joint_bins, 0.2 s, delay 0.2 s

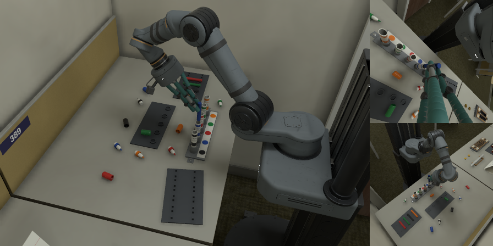R joints -9 28 36 91 -48 111 39, 409 -107 922, -63 1 -77, -77 1 63, 17. Torso joints 672. Base. Camera 223 851 1705, 17 -73 -66, -97 -26 3

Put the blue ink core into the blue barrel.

126 130 130 131 131 121 132 26 128 128 128 128
